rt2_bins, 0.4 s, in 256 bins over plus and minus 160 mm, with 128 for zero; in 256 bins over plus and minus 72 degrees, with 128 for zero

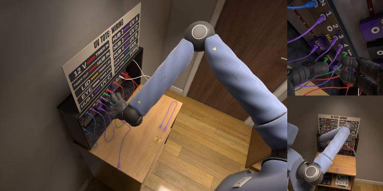R 870 5 210, 86 -6 -50, 44 -41 80, 21, tips 0 -23 158, 15 20 160, -15 21 160. Base. Camera 311 341 1132, 41 -45 -79, -68 -73 7

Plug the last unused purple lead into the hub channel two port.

0 94 115 137 170 145 95 222 128 128 128 128 128 128 128 128 128 128 128 128
